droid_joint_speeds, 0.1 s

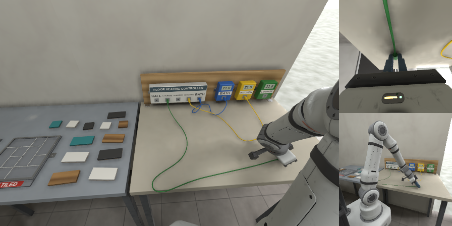R joints 13 11 136 -80 30 121, 465 -205 16, 29 -57 -77, 89 45 0, 13. Torso joints 367. Base. Head 14 40. Camera 6 171 558, 74 19 -64, 24 -97 0

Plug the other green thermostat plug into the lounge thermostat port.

[0.08, -0.16, -0.20, 0.48, -0.11, -0.95, 1.00, 0.000, 0.000, 0.000, 0.00, 0.00, 0.00]
